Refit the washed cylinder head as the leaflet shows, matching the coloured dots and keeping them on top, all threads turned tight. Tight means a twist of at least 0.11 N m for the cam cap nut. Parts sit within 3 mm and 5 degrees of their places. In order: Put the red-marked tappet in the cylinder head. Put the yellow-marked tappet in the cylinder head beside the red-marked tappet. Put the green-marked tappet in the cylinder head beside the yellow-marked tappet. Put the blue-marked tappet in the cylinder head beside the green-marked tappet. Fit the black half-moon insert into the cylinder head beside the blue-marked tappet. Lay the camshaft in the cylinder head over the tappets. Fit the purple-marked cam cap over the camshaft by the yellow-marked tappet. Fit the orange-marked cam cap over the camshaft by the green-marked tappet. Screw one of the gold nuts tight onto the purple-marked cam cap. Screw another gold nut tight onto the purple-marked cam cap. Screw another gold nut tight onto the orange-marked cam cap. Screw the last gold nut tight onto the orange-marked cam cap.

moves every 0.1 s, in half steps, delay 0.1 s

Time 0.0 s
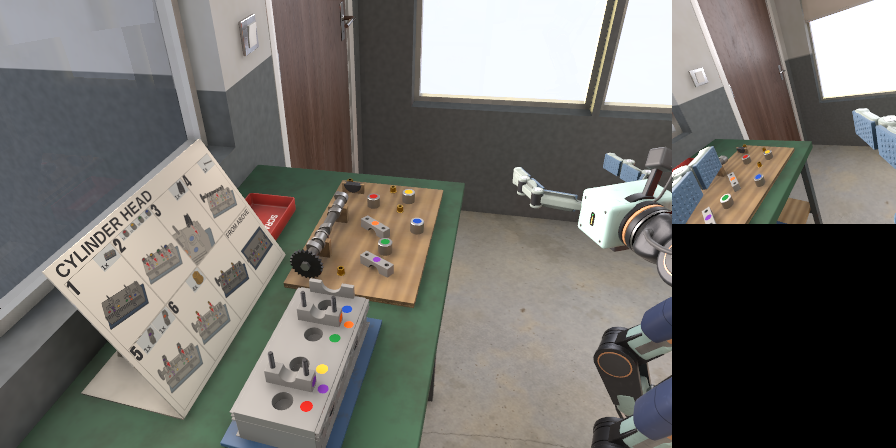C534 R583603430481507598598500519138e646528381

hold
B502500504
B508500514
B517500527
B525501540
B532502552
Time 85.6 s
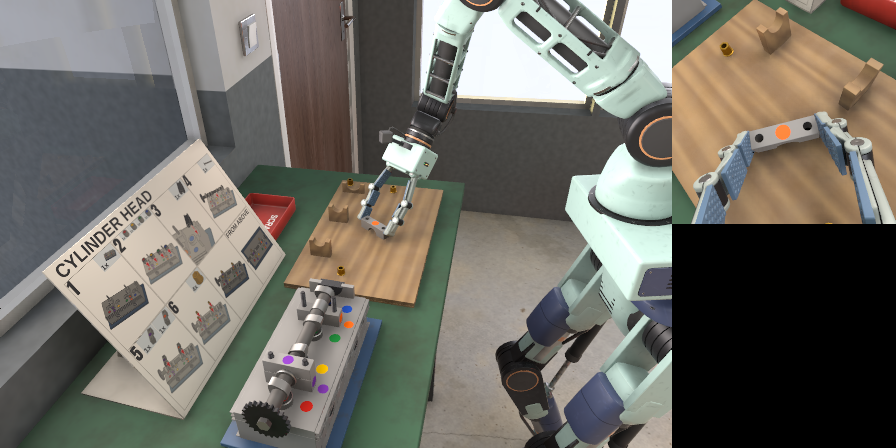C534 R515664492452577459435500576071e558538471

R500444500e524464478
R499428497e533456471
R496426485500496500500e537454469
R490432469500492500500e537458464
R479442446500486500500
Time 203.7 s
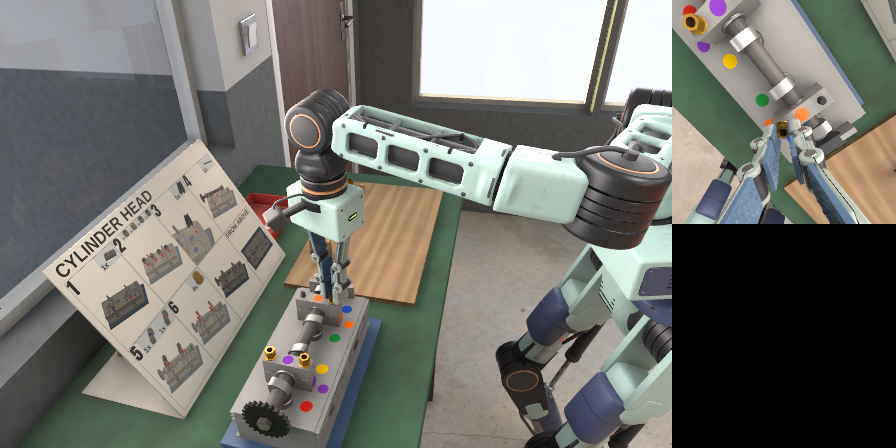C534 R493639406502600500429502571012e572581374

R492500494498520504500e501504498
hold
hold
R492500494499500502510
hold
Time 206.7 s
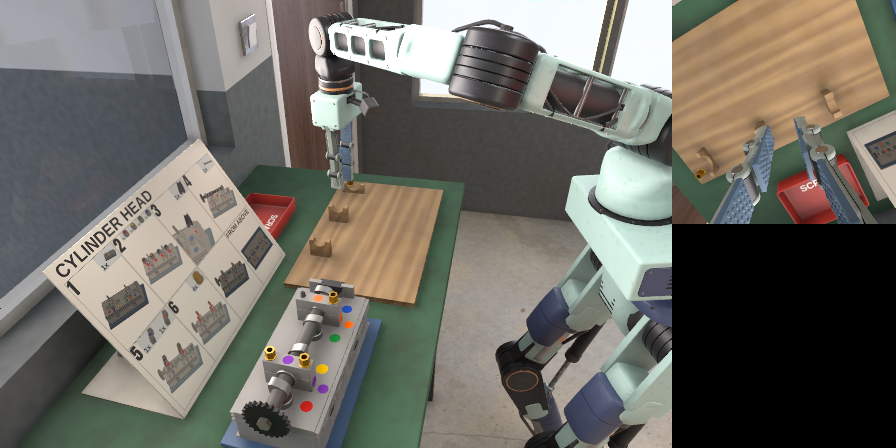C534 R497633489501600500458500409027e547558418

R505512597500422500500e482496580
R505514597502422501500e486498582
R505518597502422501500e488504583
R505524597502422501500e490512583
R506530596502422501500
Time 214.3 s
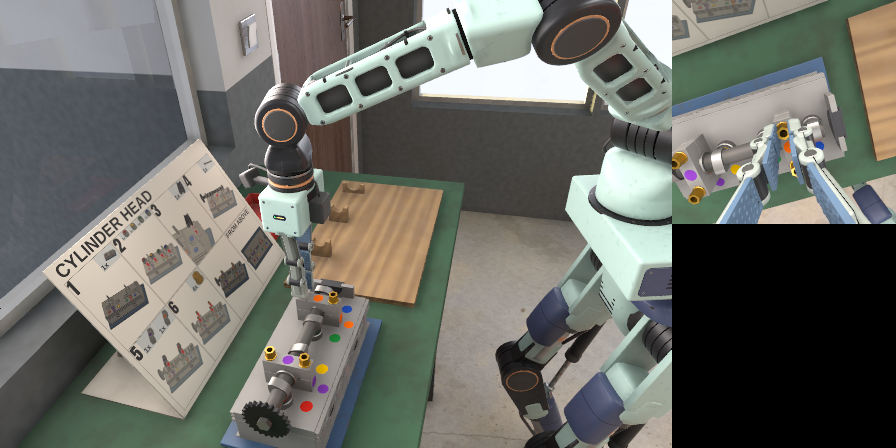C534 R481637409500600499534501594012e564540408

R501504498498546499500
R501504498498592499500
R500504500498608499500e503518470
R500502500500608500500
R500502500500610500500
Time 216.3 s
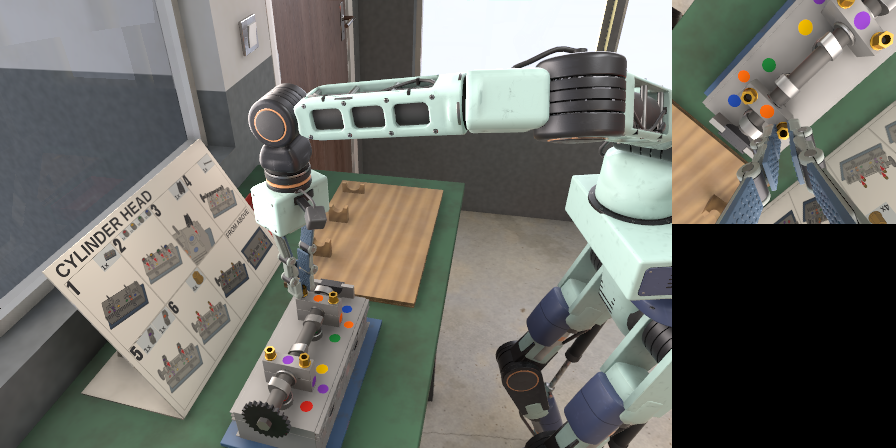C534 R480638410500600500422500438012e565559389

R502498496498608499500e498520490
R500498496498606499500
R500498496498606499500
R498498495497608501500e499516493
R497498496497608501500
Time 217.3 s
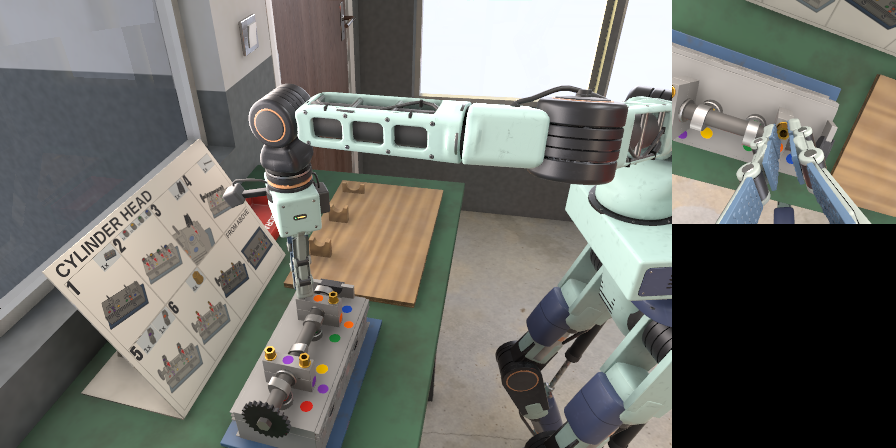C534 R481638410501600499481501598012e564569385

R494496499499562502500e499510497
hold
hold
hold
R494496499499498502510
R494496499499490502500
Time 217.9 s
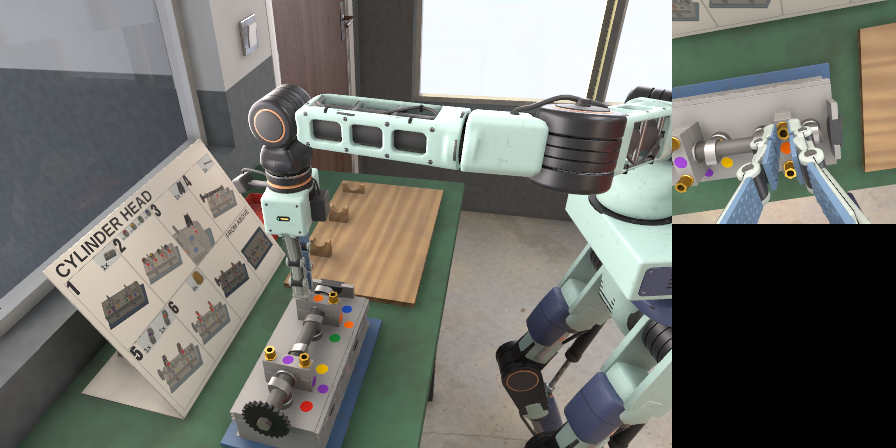C534 R481638409501600499518500598012e564571384

R494496499499454502500
R500500500499416502500
R500500500499398502500e504488502
R500500500502394501500
R500500500502394501500
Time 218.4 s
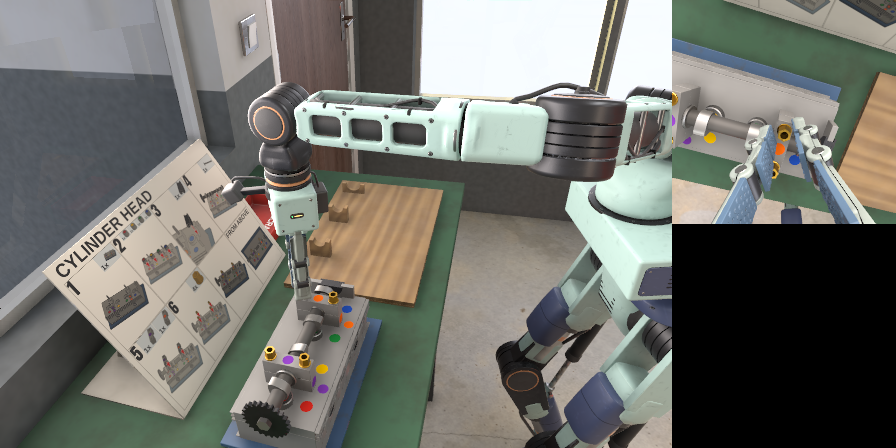C534 R480638409500600498466502594022e564568385

R500498500500394500500e502488505
R500500500500394500500
R500502500502394501500
R500500500502394501500e504482506
R502498501500394500500
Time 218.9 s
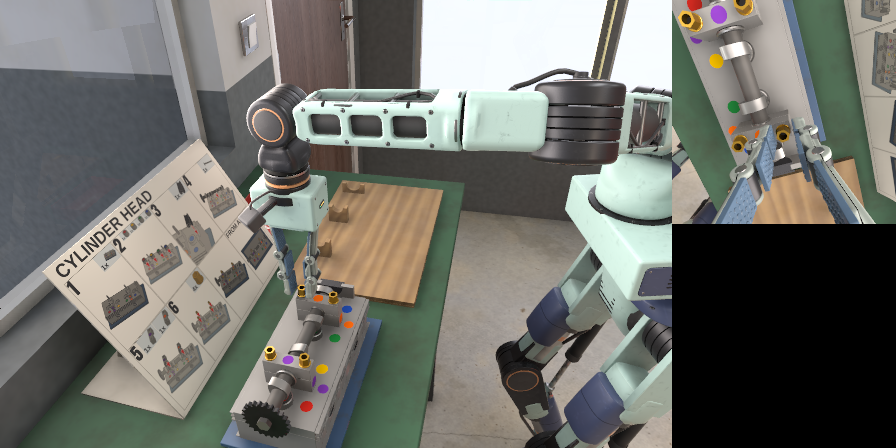C534 R480638409501600499402501521022e564563387

R500500500500394500500e500484509
R500500500500396500500
R500500500500394500500e500484509
R500498500500394500500
R500502500502394501500
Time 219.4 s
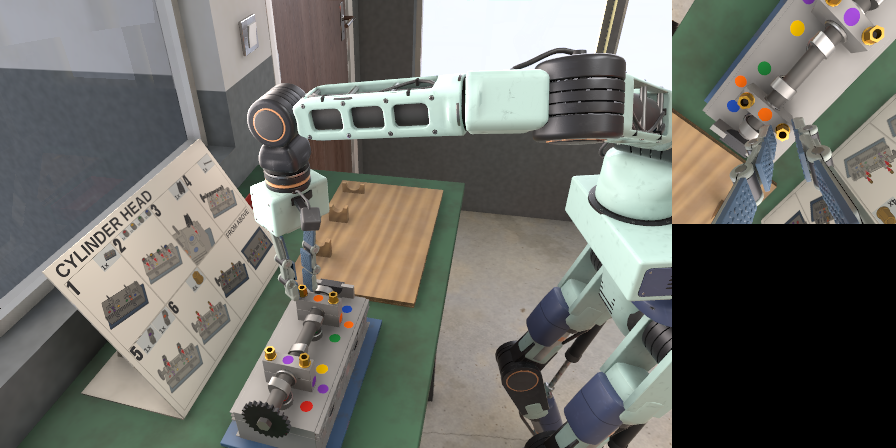C534 R480638409501600499430500429022e564559389

R500500500502394501500e502482510
R500500500500394500500
R500500500500394500500e500480513
R500500500500394500500
R501500498502394501500e502480514
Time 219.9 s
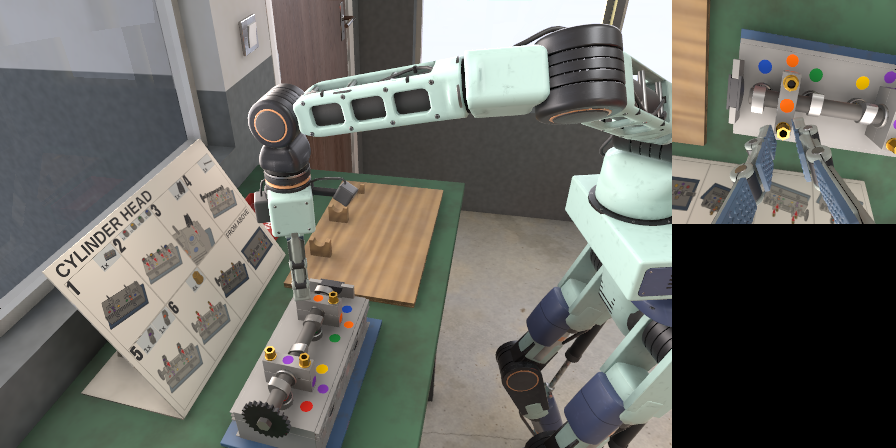C534 R480638409500600500523500403022e565553393

R500500500502394501500
R502500501500394500500e499482515
R499500502500394500500
R500500500500394500500
R500500500500392500500e499480522
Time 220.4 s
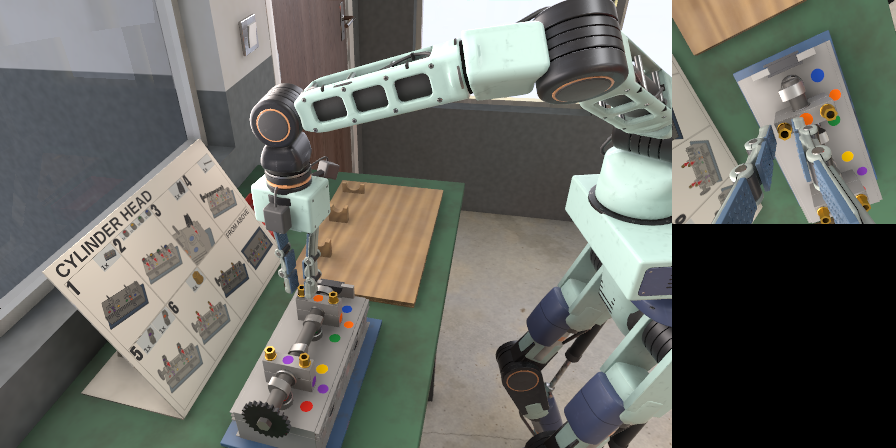C534 R480638409500600500594500466022e565548397

R500500500500400500500
R501500498502438501500
R500498500500476500478
hold
R500500500500510500500
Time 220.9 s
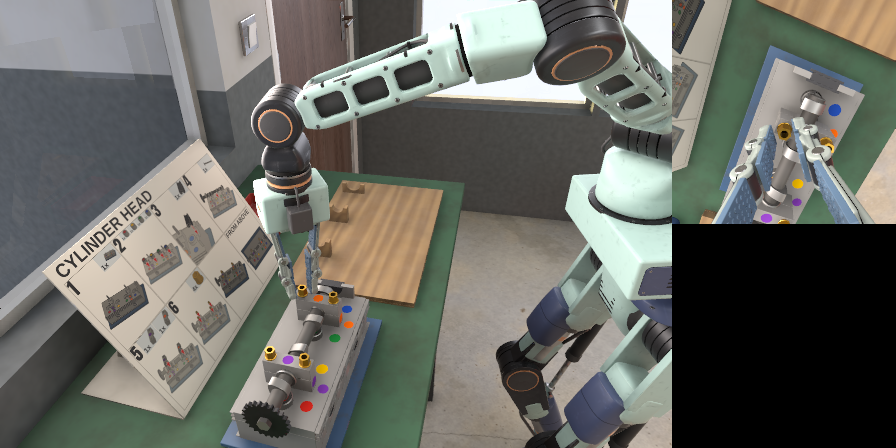C534 R480638409500600500594500535022e564544402

R500500500500548500500e505510485
R498500499500586500500
R498500499500602500500
R498500499500606500500e504522478
R498500499500606500500
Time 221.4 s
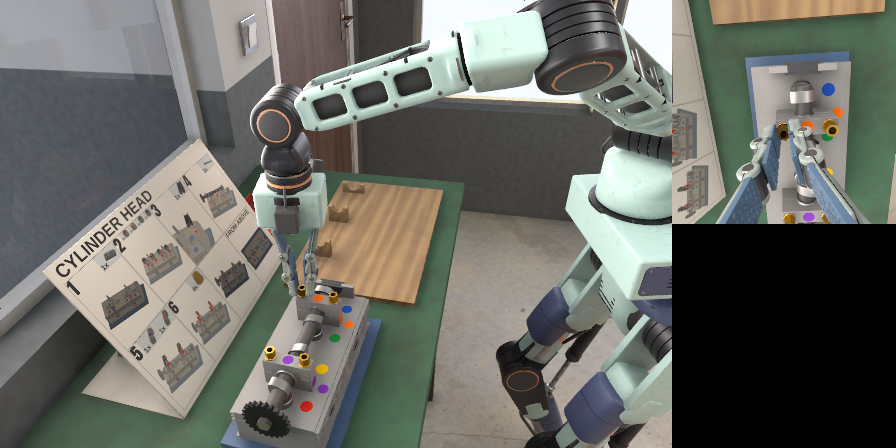C534 R480638409500600500598500481012e564546399

R498500499500604500500e503522479
R498500499500606500500
R498500499500606500500e502522481
R498500499500606500500
R498498499500606500500e501522485
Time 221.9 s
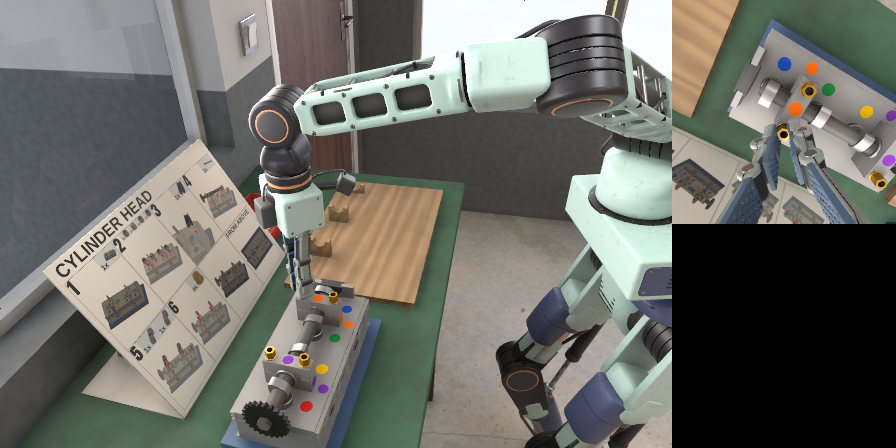C534 R480638409501600500537500407012e565553393

R498498499499606502500
R498498499499606502500e500520487
R498498499498608499500
R498498499500606500500e499520488
R498498499499606502500
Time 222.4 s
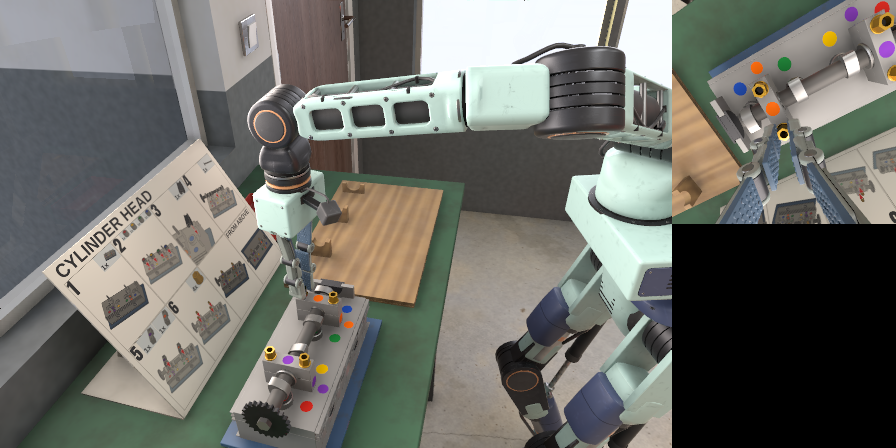C534 R480638409501600500441501419012e564558390

R498498499499608502500e501518489
R498498499499606502500
R498498499499604502500e500516491
R498498499499606502500
R498498499499606502500e500518491
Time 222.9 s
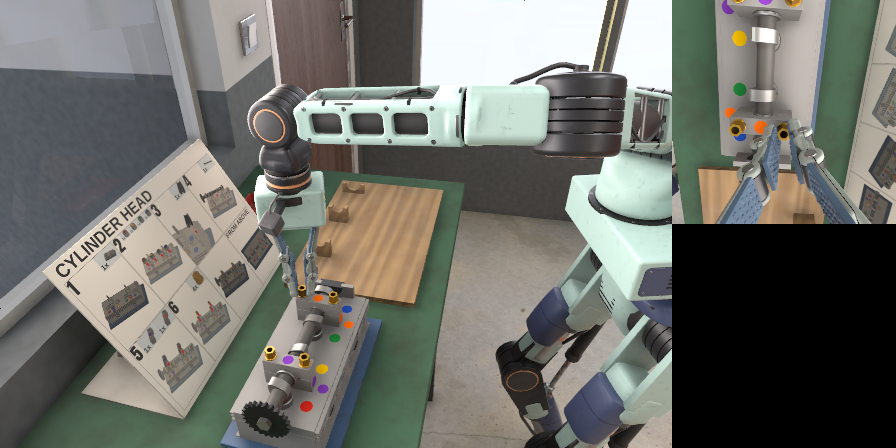C534 R480638409501600499400501506012e564563387

R498498499499606502500
R498498499499606502500e499514493
R496498498499606502500
R496498498499606502500e498514495
R496498498499606502500
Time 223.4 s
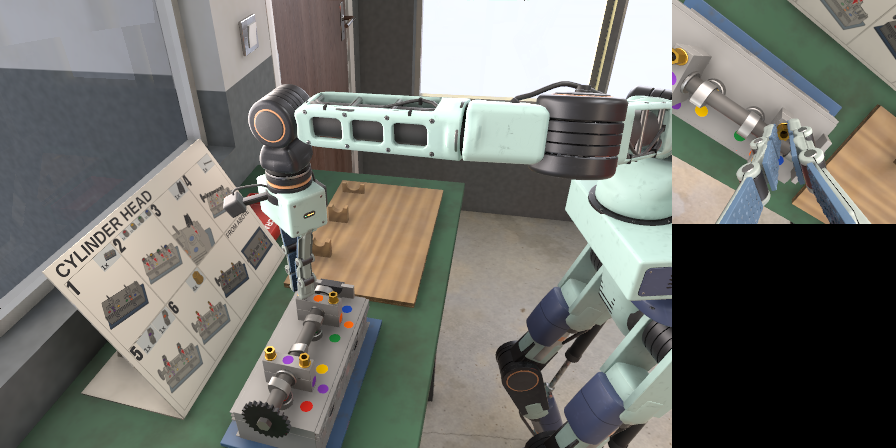C534 R481638409501600499452501588012e564568385

R496498498499600502500e501514494
R496498498499562502500
R496498498499522502500
hold
hold
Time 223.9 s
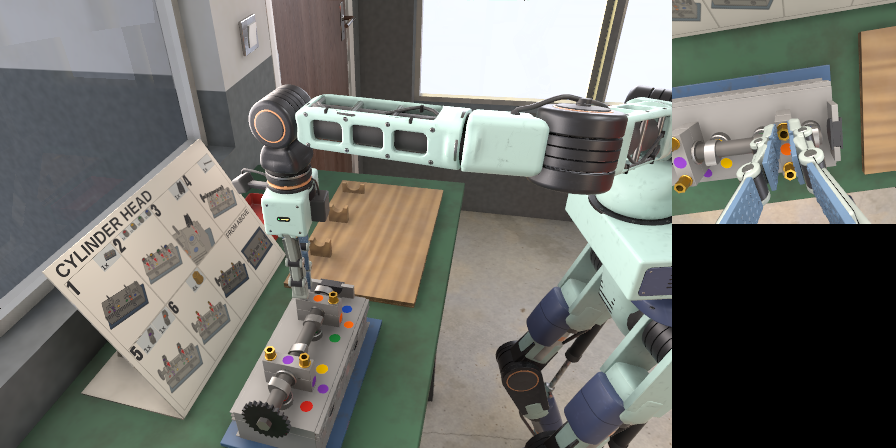C534 R481638409500600500518500598012e564571384

R496498498499498502510
R496498498499488502500
R496498498499452502500
R501500503500416500500e500490504
R501500503500400500500
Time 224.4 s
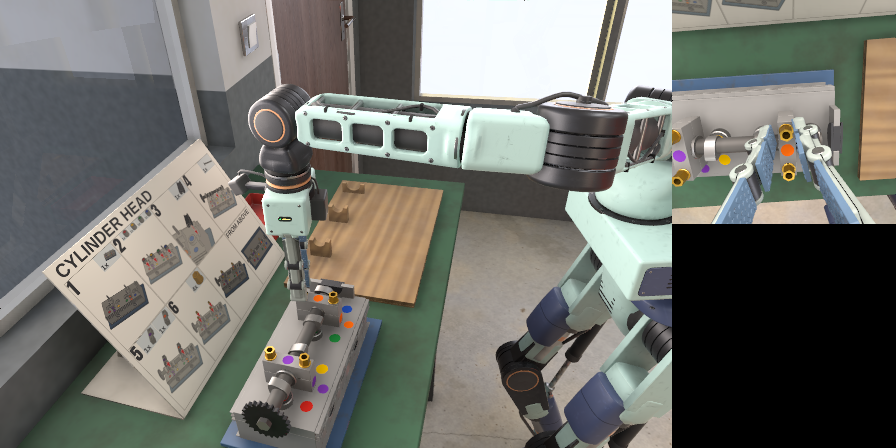C534 R480638409500600499502501600022e564569384

R500500500500394500500e500490504
R500500500500394500500
R500500500502394501500
R502500501502394501500e502484505
R502500501500394500500
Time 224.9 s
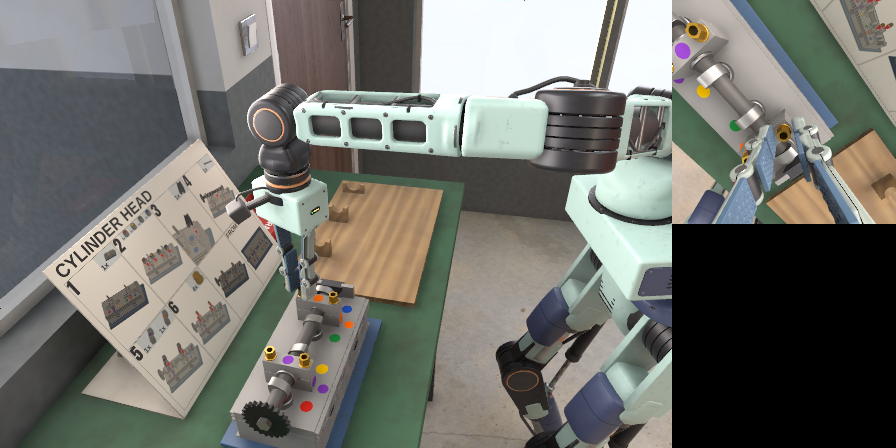C534 R480638409500600499418501557022e564565386

R500500500500394500500e501484507
R499498502502394501500
R500500500502394501500e501484507
R500500500500394500500
R500500500500394500500e500484509
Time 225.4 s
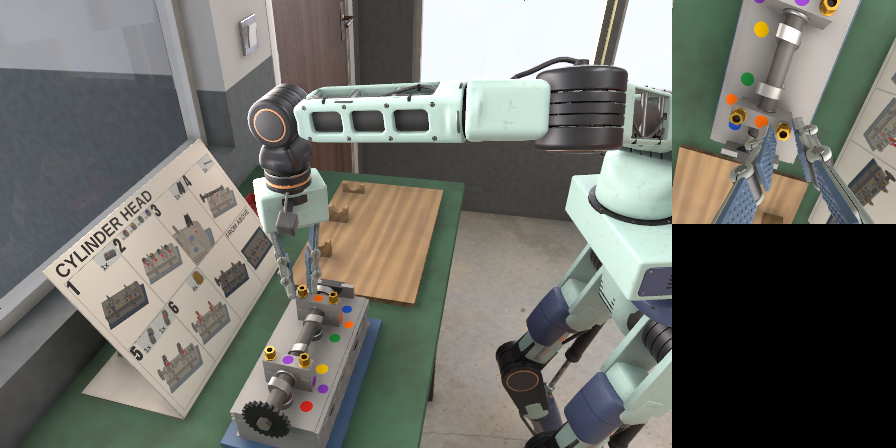C534 R480638409500600500408500461022e564561388

R500500500500394500500
R500502500502392501500
R500500500502394501500e502482510
R500500500500396500500
R500500500500394500500e500482513
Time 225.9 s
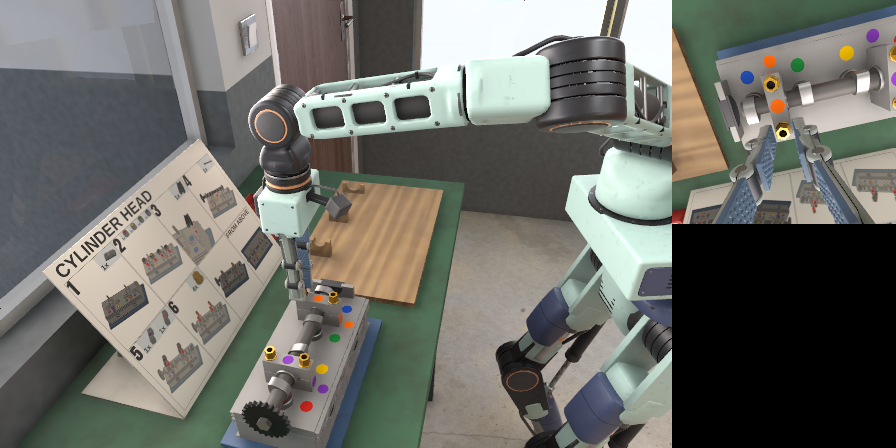C534 R480638409500600500483500401022e565556391

R500498500502392501500
R501500498502394501500
R500500500500394500500e499480515
R499500502500394500500
R500500500500394500500
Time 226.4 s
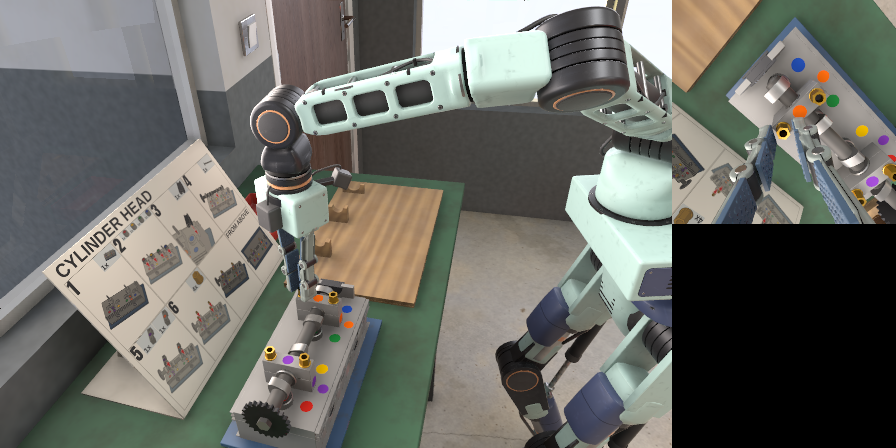C534 R480638409500600500575500433022e565550395

R501500498502394501500e500482518
R500500500502394501500
R501500498500400500500e499484517
R500498500500436500500
R502500501500476500478
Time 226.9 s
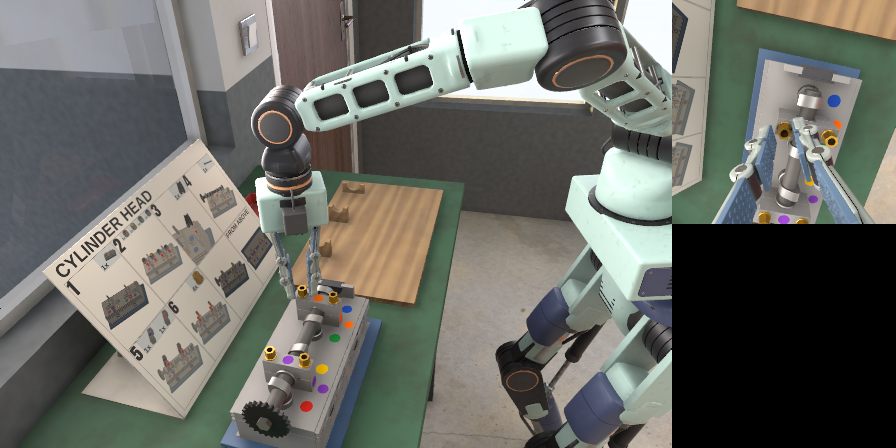C534 R480638409500600499597500525022e564545400

hold
R500500500500510500500
R498500499500548500500
R497500501500586500500
R497500501500604500500e502522477
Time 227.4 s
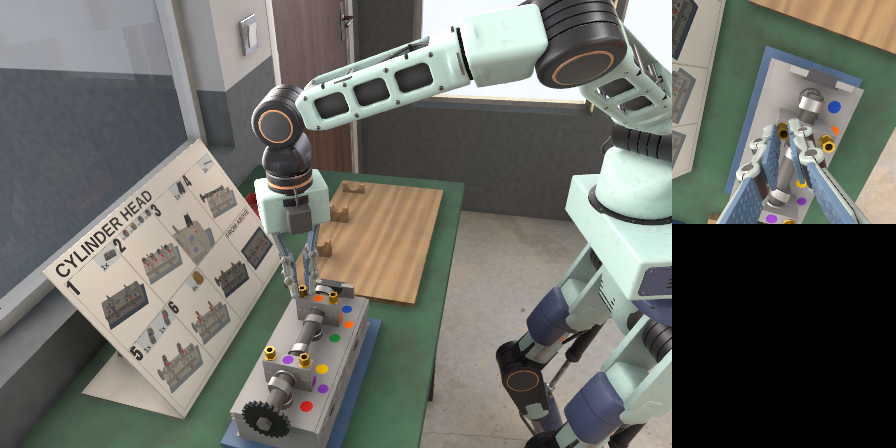C534 R480638409500600499598500521012e565545400

R499500502500606500500
R500500500500606500500e501522478
R500500500500606500500
R500500500500606500500e498524481
R500500500498606499500
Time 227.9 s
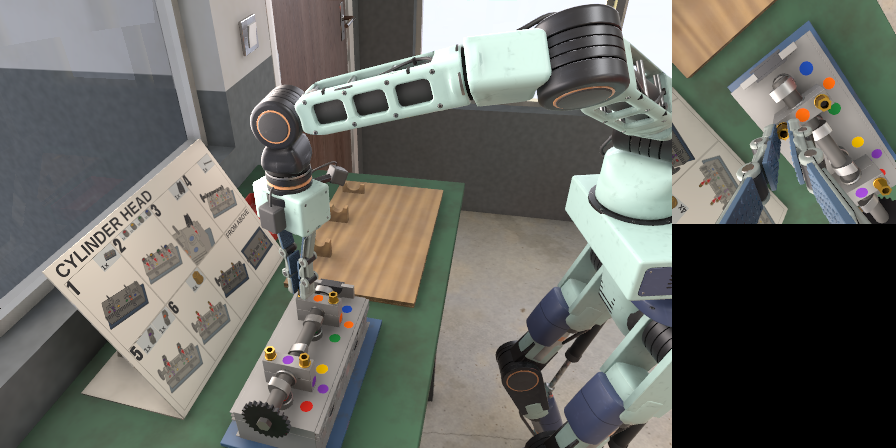C534 R480638409500600500571500430012e565550395

R500500500498606499500e499524484
R500498500500606500500
R500498500500606500500
R500498500498606499500e499522488
R500498500498608499500
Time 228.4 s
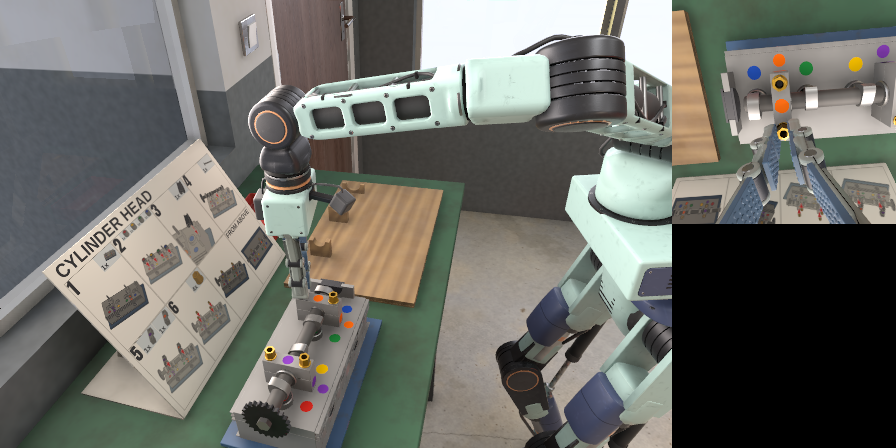C534 R480638409500600500479500402012e565556391

R501498498500608500500
R499498497500606500500e499520488
R499498497500606500500
R499498497500608500500e500518491
R499498497499608502500
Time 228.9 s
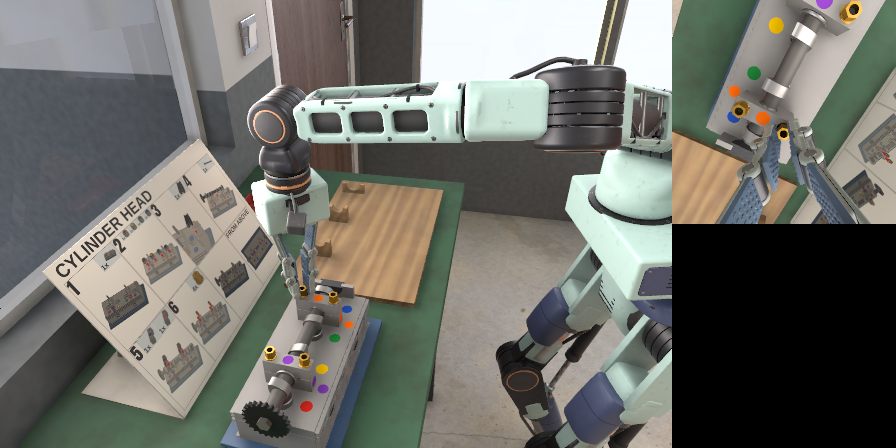C534 R480638410501600500406501465012e564562388

R499498497499606502500e500518491
R497498496497604501500
R497498496497606501500e499518493
R496498498499608502500
R496498498499606502500
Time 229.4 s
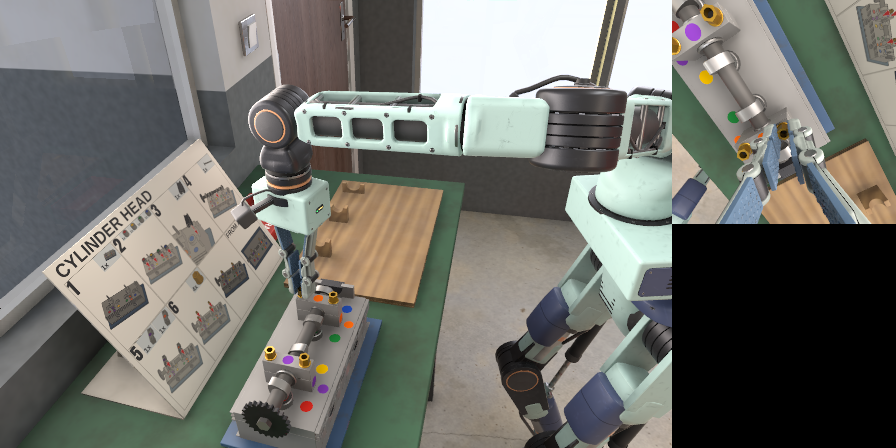C534 R481638410501600499421501561012e564567385

R496498498499606502500e496518494
R496498498499606502500
R496498498499600502500
R496498498499562502500
R496498498499522502500
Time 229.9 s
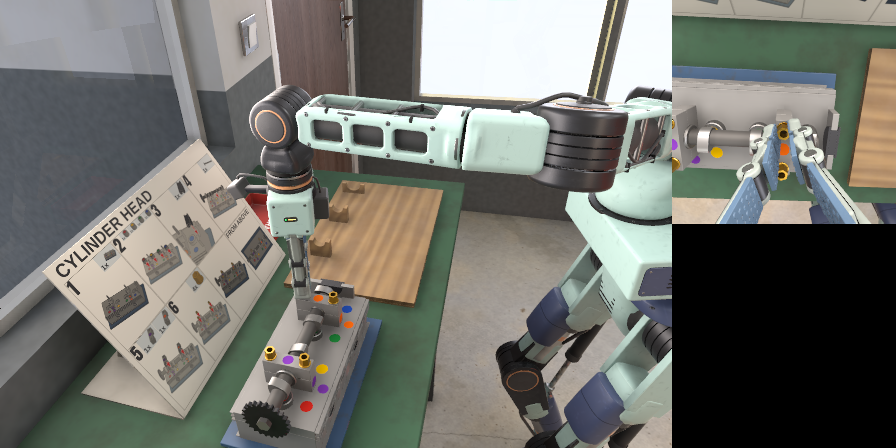C534 R481639409500600499507501600012e564570384

hold
hold
R496498500499498502510
R496498500499490502500
R496498498500454500500e499498502
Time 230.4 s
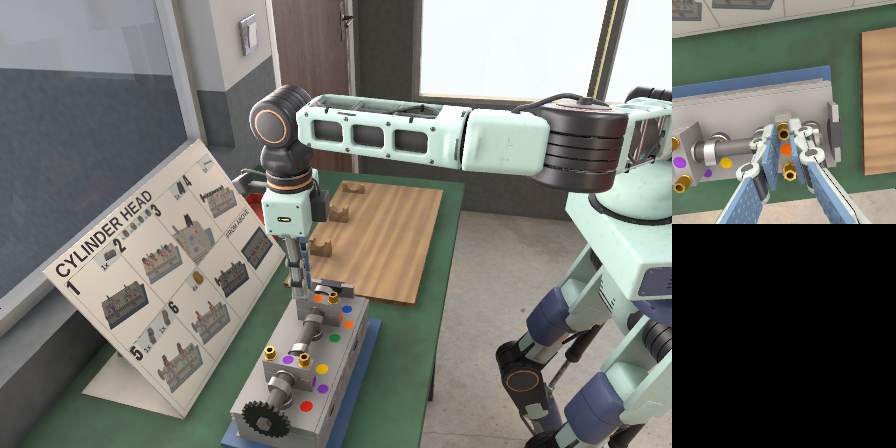C534 R480638409500600499516501599016e564570384

R500500500500416500500
R502500501500400500500e500490504
R501500503500394500500
R500502500502394501500e500486504
R500500500502394501500
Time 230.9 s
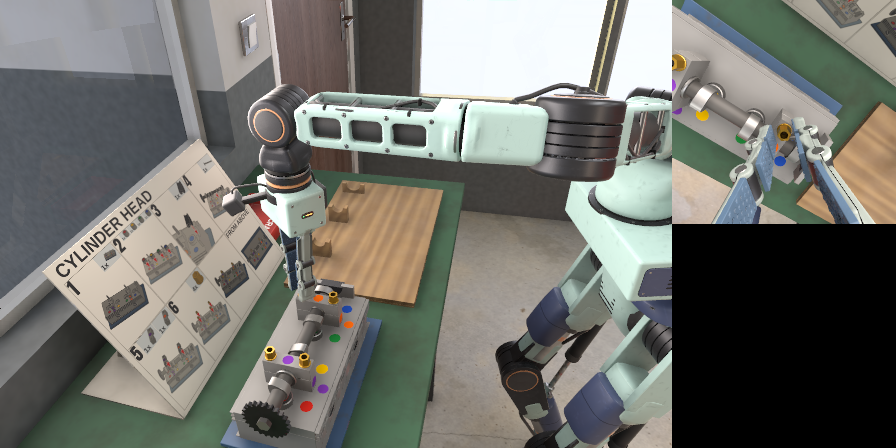C534 R480638409501600499438501579022e564568385

R500500500500394500500e502486505
R500500500500392500500
R500500500500394500500e501484507
R500498500500394500500
R499500502502394501500e501484507
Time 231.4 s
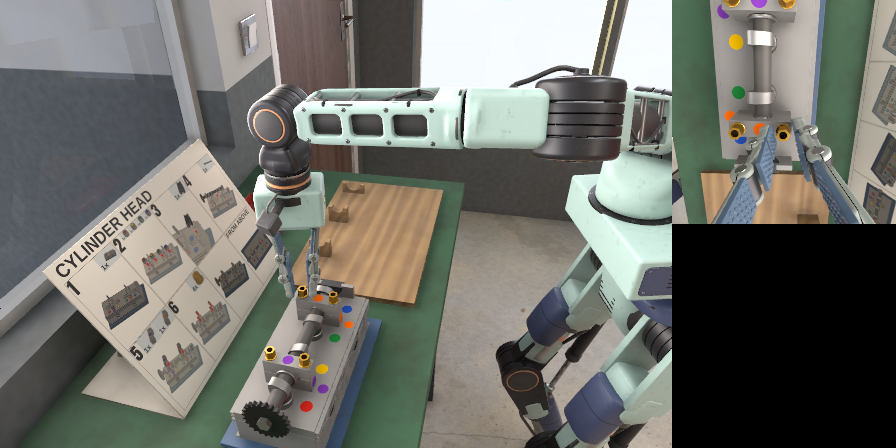C534 R480638409501600499400501490022e564563387

R500500500502394501500
R501500498500394500500e503484508
R502500501500392500500
R499500502500394500500
R500500500500394500500e499484511
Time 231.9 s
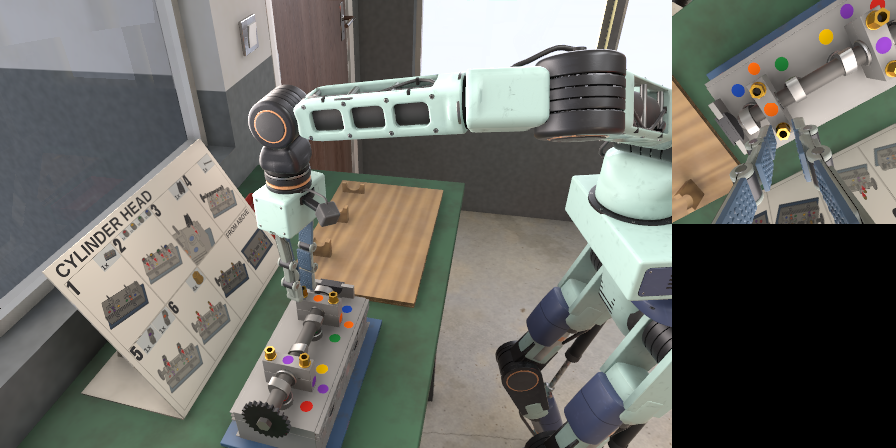C534 R480638409501600499455500410022e565558389

R500500500502394501500
R501502498502394501500
R500498500500394500500e499478515
R499500502500396500500
R500500500502394501500e499482515
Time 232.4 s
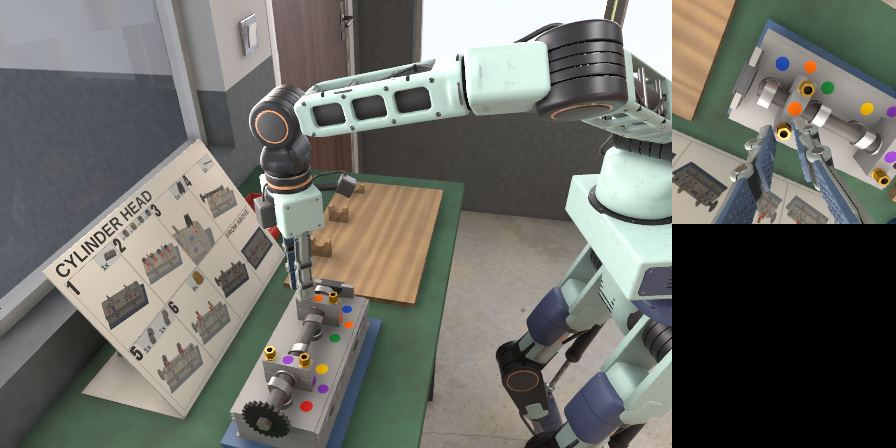C534 R480638410500600500552500414022e565553393

R501500498502394501500
R500500500500394500500e500480518
R500500500500394500500
R500500500500396500500e498482519
R500498500500402500500
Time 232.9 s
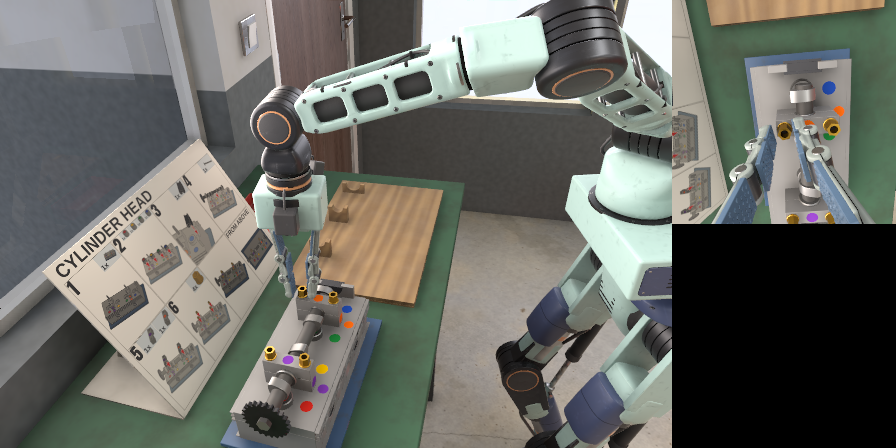C534 R480638409500600499600500498022e565547398

R500500500500438500500
R500500500500476500478
hold
R500500500500510500500
R498500499500548500500
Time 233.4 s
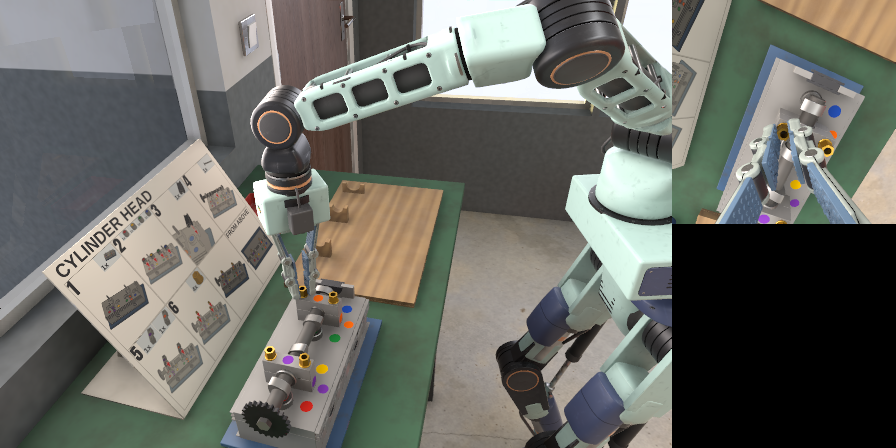C534 R480638409500600499594500535013e564545401

R498500499500586500500e504518478
R498500499500602500500
R498500499500606500500
R498500499500606500500e504522478
R498498499500608500500
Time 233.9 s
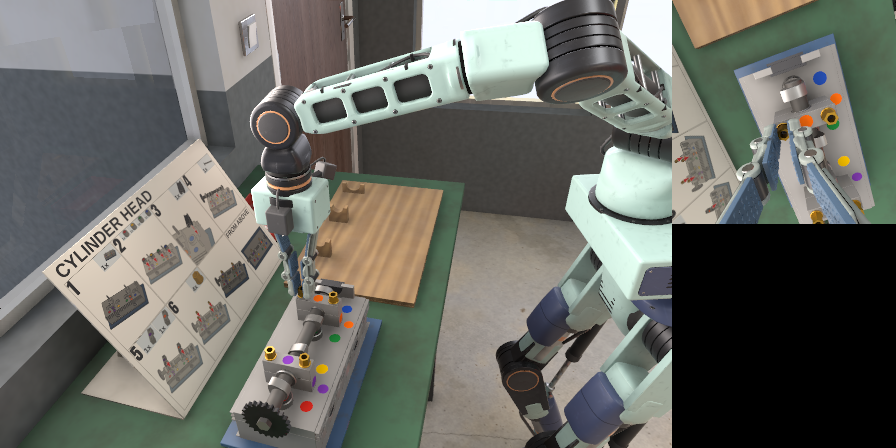C534 R480638409500600499589499455012e564548397

R498498499500608500500e503524479
R498498499500608500500
R498498499500608500500
R498498499500606500500e501522485
R498498499500606500500
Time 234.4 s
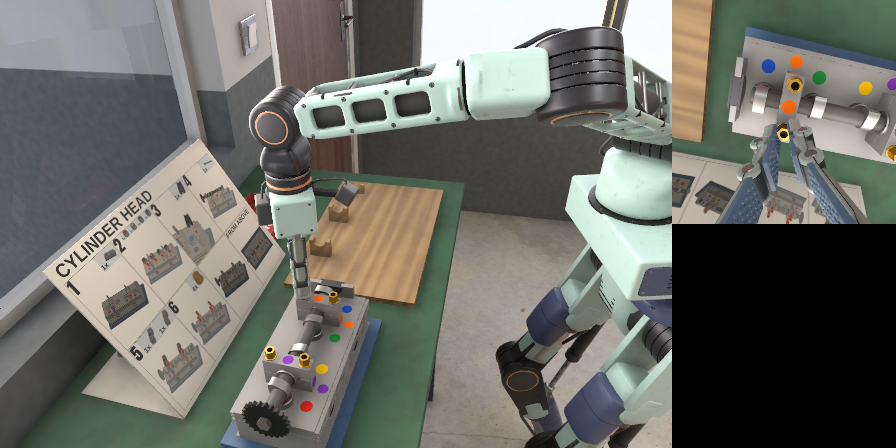C534 R480639409500600500508500400012e565554392

R498498499500606500500e500522487
R498498499500608500500
R498498499500606500500e499522488
R498498499497606501500
R498498499499606502500e500516491
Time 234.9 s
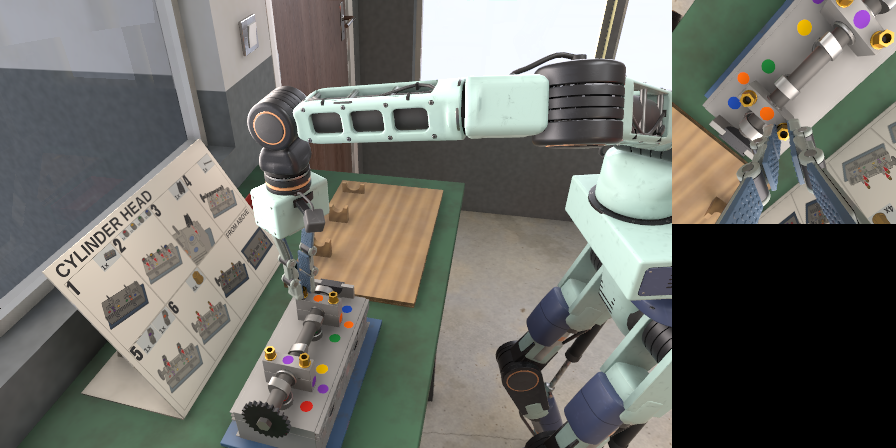C534 R480639409501600500420501439012e564560388

R498498499500608500500e500520491
R498498499500608500500
R498498499499606502500e500518491
R498498499499606502500
R496498498499606502500e499516493
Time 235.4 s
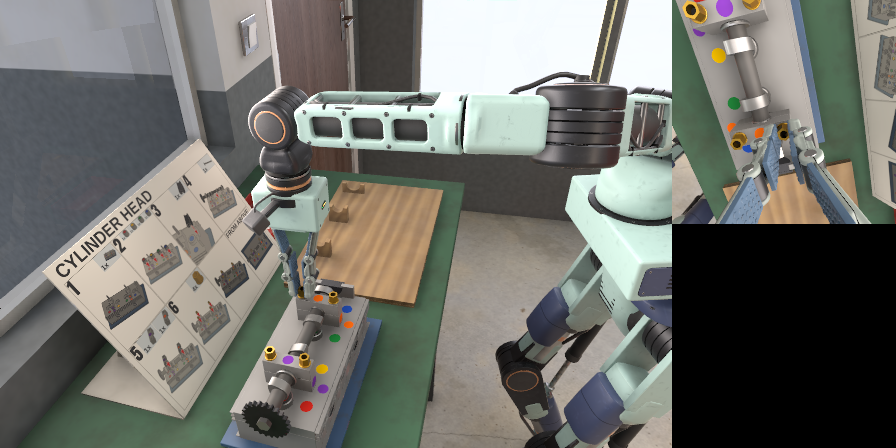C534 R481639410501600499407501536012e564565386

R496498498499606502500
R496498498499606502500e496518494
R496496498497606501500
R496496498499608502500
R496496498499598502500e500512496
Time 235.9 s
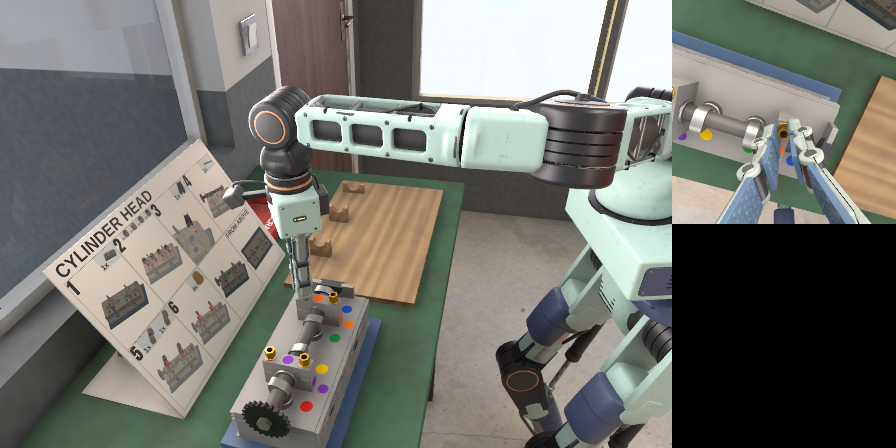C534 R481639409501600499480501598012e564569384

R496496498499560502500
R496496498499522502500
hold
hold
R496496498499496502510
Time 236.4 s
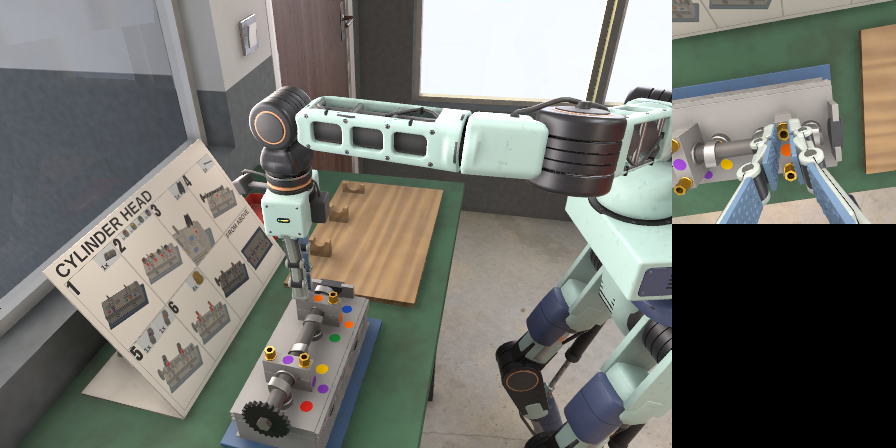C534 R481639409501600499518500598012e564571384

R496496498499488502500
R498496499499452502500
R501502503500414500500e501492503
R499502502500396500500
R500500500502390501500e500486504
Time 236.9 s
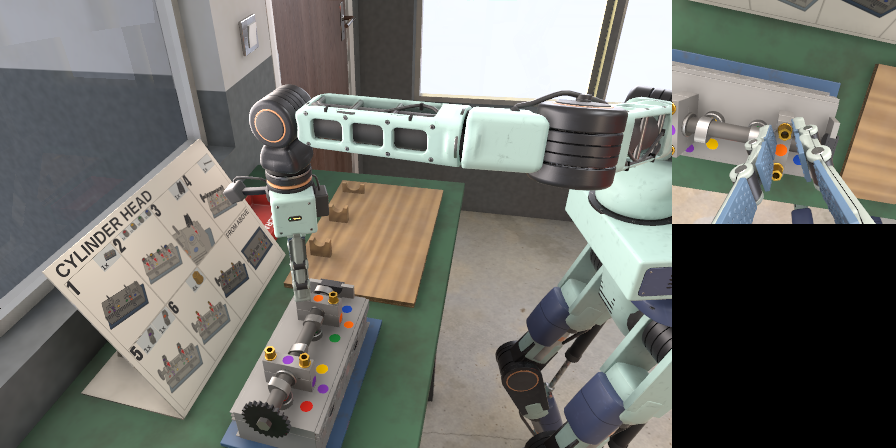C534 R480639409500600499473501596022e564570384

R500498500502390501500
R501500498500390500500e502486505
R500500500500388500500
R500502500502390501500e502486505
R502500501502388501500
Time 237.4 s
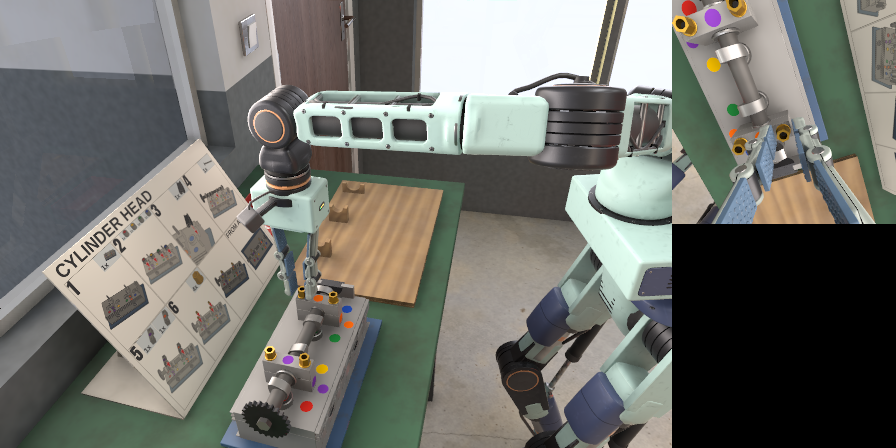C534 R480639409500600499403501526022e564565386

R500500500500388500500e501484507
R499500502500390500500
R500500500502390501500
R500500500502390501500e502480510
R500500500500390500500e500486509
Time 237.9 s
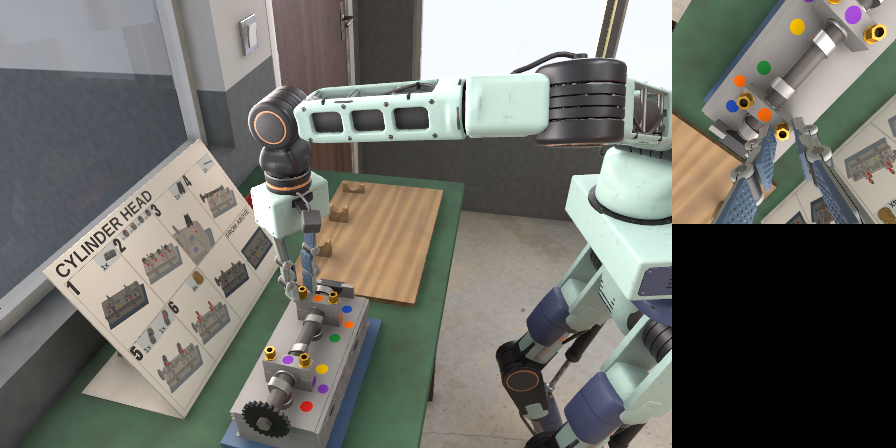C534 R480639409500600499430500428022e564560388

R500500500501390498500
R500498500502390501500e501480512
R500500500502388501500
R502502501500390500500e500480513
R500500500500390500500
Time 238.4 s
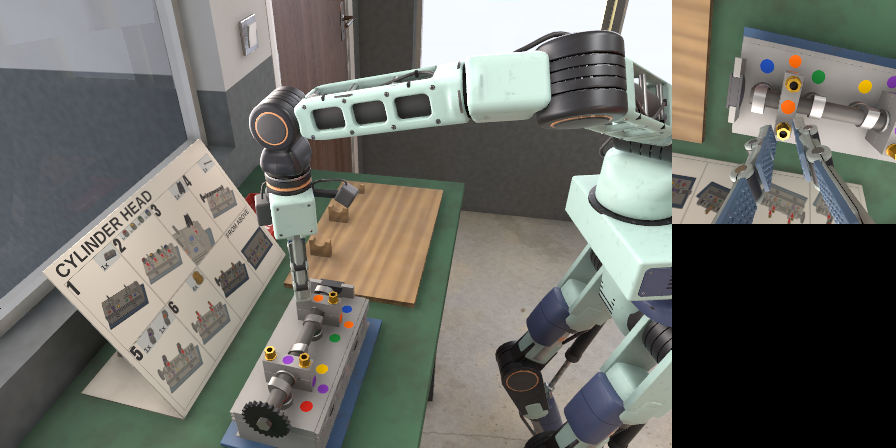C534 R480639409500600500527500404022e565555391

R500500500500398500500
R500498500500434500500e500488509
R500498500500476500478
hold
R500502500500510500500
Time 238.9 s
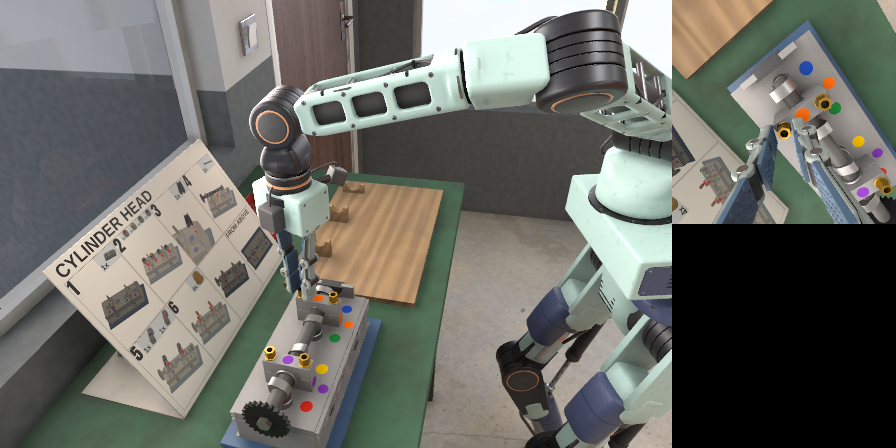C534 R480638409500600499577499436015e565551394

R500500500500546500500
R500500500500582500500
R500500500500598500500e501522483
R500500500500600500500
R500500500500600500500e498524486
